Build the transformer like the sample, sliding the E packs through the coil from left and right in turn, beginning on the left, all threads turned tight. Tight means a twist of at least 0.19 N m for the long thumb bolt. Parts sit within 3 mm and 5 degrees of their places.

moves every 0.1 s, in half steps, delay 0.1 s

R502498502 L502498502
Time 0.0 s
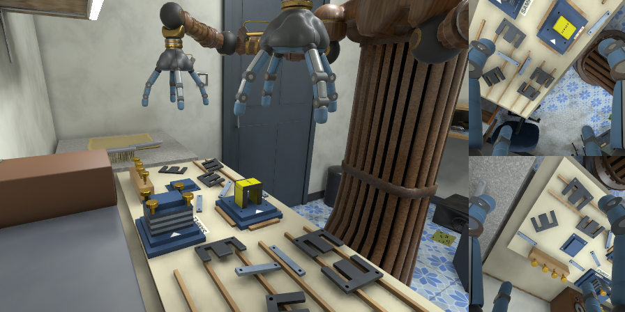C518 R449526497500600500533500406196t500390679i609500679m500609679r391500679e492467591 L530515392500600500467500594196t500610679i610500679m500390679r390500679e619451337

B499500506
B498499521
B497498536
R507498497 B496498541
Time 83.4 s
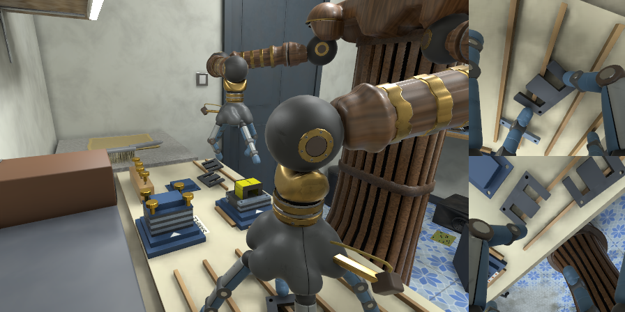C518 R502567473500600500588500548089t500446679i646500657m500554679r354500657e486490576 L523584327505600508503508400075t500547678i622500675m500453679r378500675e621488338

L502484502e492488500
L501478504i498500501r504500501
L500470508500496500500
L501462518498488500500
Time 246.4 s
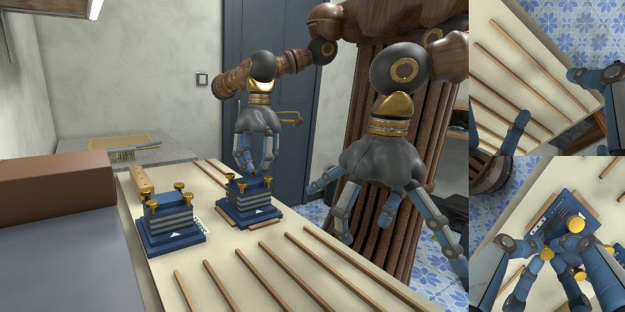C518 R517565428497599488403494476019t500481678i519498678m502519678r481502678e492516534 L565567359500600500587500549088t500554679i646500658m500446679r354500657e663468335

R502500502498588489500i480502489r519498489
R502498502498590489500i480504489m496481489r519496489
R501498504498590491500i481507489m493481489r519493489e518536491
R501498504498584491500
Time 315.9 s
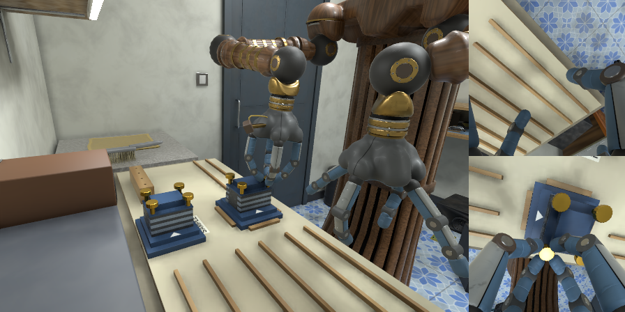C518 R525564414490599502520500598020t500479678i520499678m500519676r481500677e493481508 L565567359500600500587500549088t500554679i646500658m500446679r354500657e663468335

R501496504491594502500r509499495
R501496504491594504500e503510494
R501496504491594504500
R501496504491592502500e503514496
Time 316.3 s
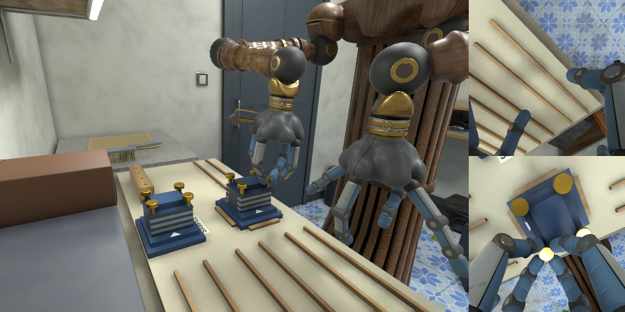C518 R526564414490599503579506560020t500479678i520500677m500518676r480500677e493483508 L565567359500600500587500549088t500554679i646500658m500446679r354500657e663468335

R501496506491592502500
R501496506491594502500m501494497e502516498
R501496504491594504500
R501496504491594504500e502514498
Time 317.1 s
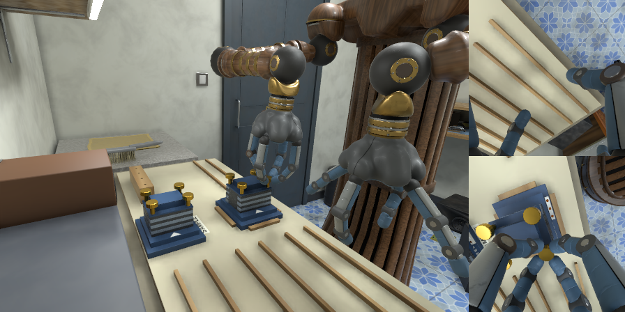C518 R525564414491600503564508424020t500480678i519500677m499519676r480500678e494491509 L565567359500600500587500549088t500554679i646500658m500446679r354500657e663468335

R501496506491594504500e505518497
R501496504491592502500
R501496504491592502500e504520499
R501496504491594502500
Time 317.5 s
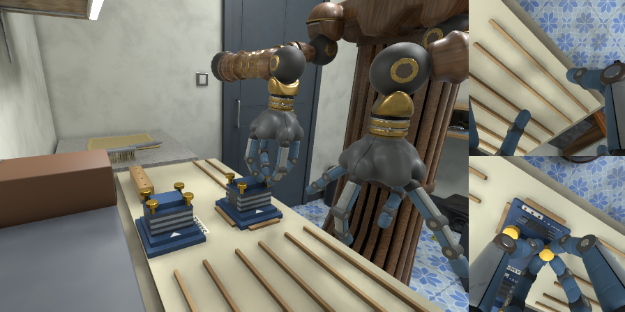C518 R525564414491600503498503400020t500481677i519500677m500520677r480500678e494496509 L565567359500600500587500549088t500554679i646500658m500446679r354500657e663468335

R501498504491596502500
R501498504491596504500e507524497
R503496505491596504500
R503496505491598504500
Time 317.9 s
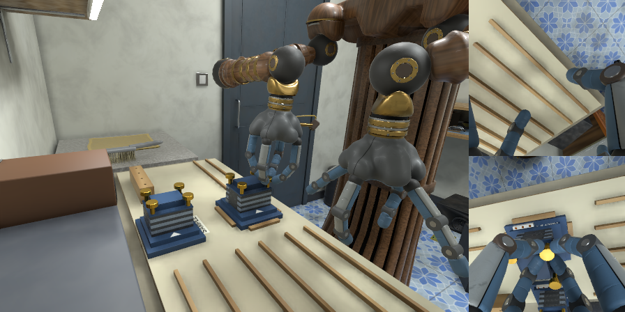C518 R525564414491600503439497421020t500481677i520500677m500521677r480500677e496502510 L565567359500600500587500549088t500554679i646500658m500446679r354500657e663468335

R501498504491598502500m500490495r511498493e508526500
R501498504491596502500
R501496504491598504500
R501496504491598504500e513532496
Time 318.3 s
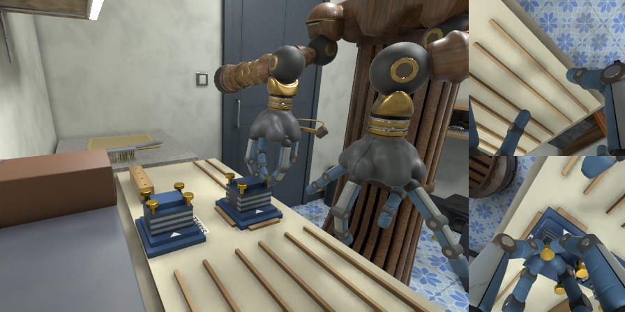C518 R525564414491600503401491493020t500481677i520500677m501521677r481500676e498509510 L565567359500600500587500549088t500554679i646500658m500446679r354500657e663468335

R501498504491596504500i489500495m498490495r510497495
R501496504491596504500e515532495
R501496504489598504500
R501498504491576502500e513526494
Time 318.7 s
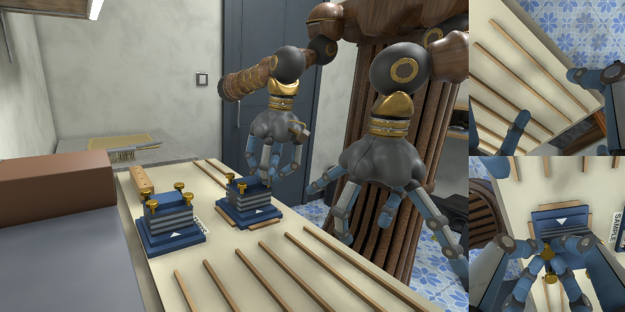C518 R525564414491600503417491555020t500481677i521500678m501520677r481500676e501516509 L565567359500600500587500549088t500554679i646500658m500446679r354500657e663468335

R501498504498536502500
Rr509498496
hold
hold
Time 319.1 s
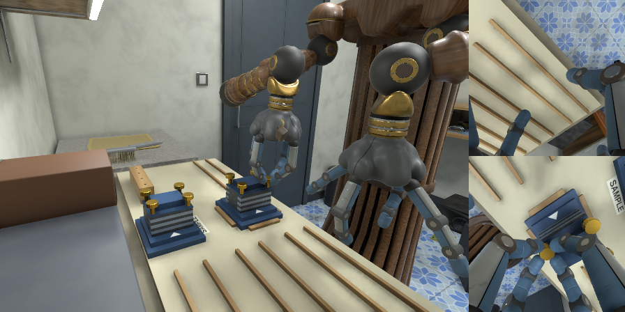C518 R525564414491600503434492575020t500480677i521500678m501520677r481500677e502518509 L565567359500600500587500549088t500554679i646500658m500446679r354500657e663468335

R501496504500494502500t500504498i494500497m499496498r504499498e494486497
R501494504500492502500t500501500i499500500m500499500r500500499e490476498
R501494504500492500500t500499500i501500500m500501500r499500500e490472498
R501492504502484500500t500499500i502500500m500502500r499500500e491470496
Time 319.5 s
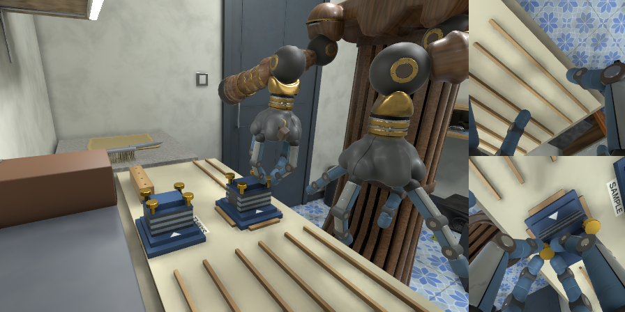C518 R525564414490600502431492572022t500479678i522500678m501521678r480499677e500514510 L565567359500600500587500549088t500554679i646500658m500446679r354500657e663468335

R501494504504454499500t500499499r499500499e489468496
R502496502507422497500r499500500
R502496502509406498500i500500499e490468498
R502498502509404498500
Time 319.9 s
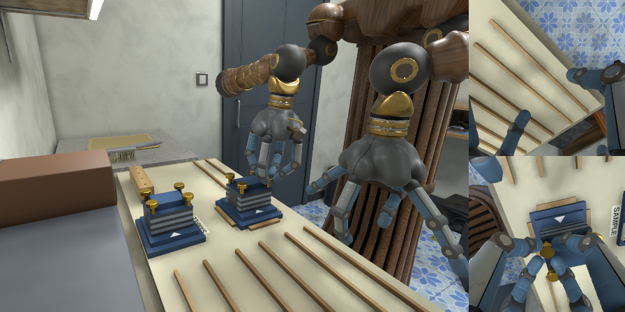C518 R525563414490599502405490529025t500478677i523500678m501522677r479499677e497507510 L565567359500600500587500549088t500554679i646500658m500446679r354500657e663468335

R502498502511406496500t500499500i501500500m500501500r499500500e493468497
R500498502511406496500
R500498502509404498500e493468497
R501498504509404498500t500499501m500501501r498500501
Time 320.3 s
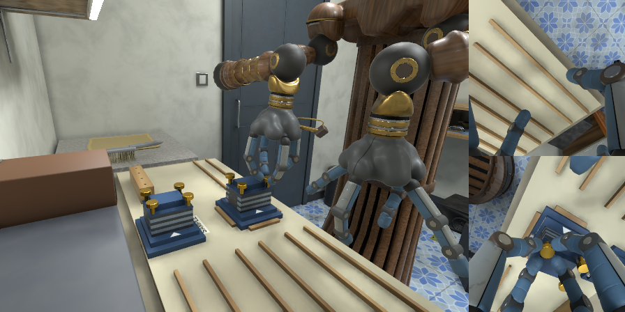C518 R525563414490599503410493457026t500477677i524500678m501523677r478499677e495500509 L565567359500600500587500549088t500554679i646500658m500446679r354500657e663468335

R502496502509406498500t500498501i501500501m500502501r497501502
R502498502509406496500t500498501i502500501e497476495
R502498502509406496500
R500498502509406498500m499501500
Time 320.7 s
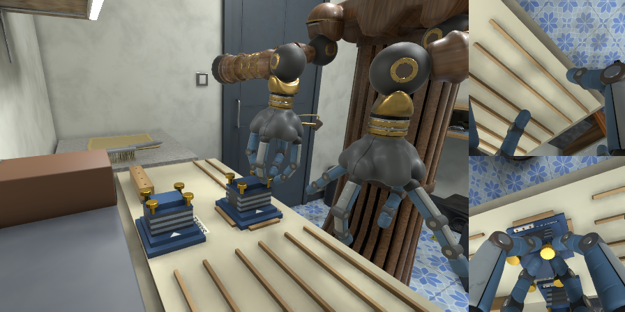C518 R525563414491600503461499408030t500475678i525500679m501525678r476500678e494495509 L565567359500600500587500549088t500554679i646500658m500446679r354500657e663468335

R502498502509406498500r499500500e499478494
R502498502509406498500
R501498504509404498500e499478494
R501498504509404498500
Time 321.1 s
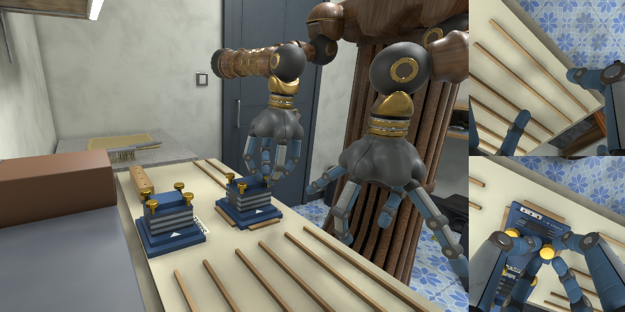C518 R525563414491600503533506406031t500475678i526500679m500525678r475500678e494490509 L565567359500600500587500549088t500554679i646500658m500446679r354500657e663468335

R500496502509406498500
R502500502511406498500e502482492
R502498502511406498500
R502496502509406498500e501484494
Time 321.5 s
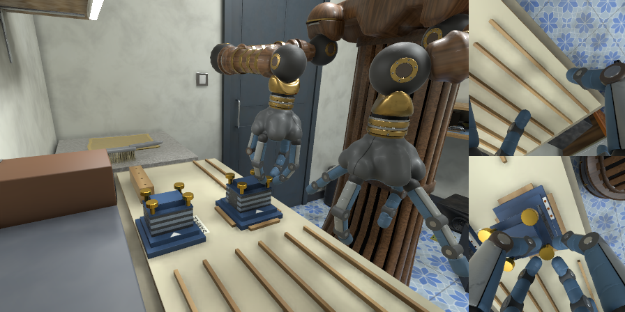C518 R525563414490599503587510452031t500475678i526500679m500525678r475500678e493486508 L565567359500600500587500549088t500554679i646500658m500446679r354500657e663468335

R501500504509406498500
R499498504509404498500e501486494
R500498502509404496500
R502496502509406498500e501482494
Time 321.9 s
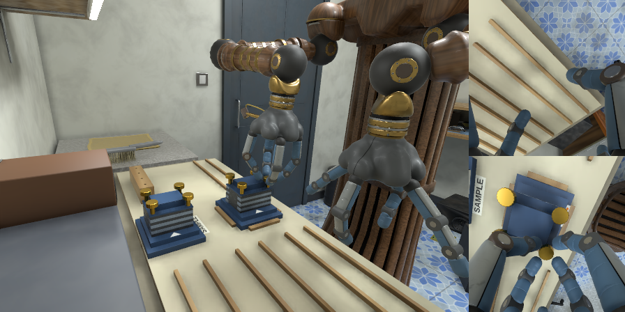C518 R525563414490599503597509523031t500475678i526500679m500525678r475500678e493483508 L565567359500600500587500549088t500554679i646500658m500446679r354500657e663468335

R501498504509406498500
R501498504509406498500
R502498502509406498500e500488498
R502498502509404498500
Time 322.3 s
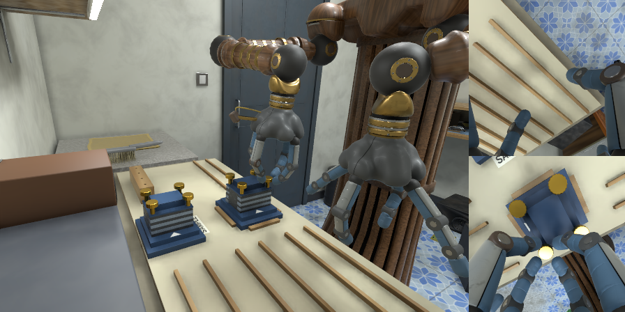C518 R525563414490599503549503587031t500475678i526500679m500525678r475500678e493479508 L565567359500600500587500549088t500554679i646500658m500446679r354500657e663468335

R502498502509404498500
R501498504509406496500e500494500
R499500504509418498500t500503500i496500500m500497500r503500500
R500504502504454499500t500509500i491500500m500492500r509500500
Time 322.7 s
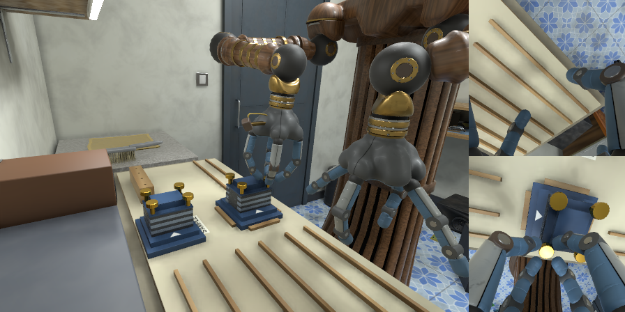C518 R525563414490599503487496599028t500477679i524500679m500524678r476500679e493477507 L565567359500600500587500549088t500554679i646500658m500446679r354500657e663468335

R502506502t500511501i489500500m500489501r511500501
R501502504498504500500t500501499i497500498m500498499r502500499
R501500504498518502500t500503495i492500493m500494494r505499494e500498500
R501502504496552501500t500507493i487500490m500489491r511499491
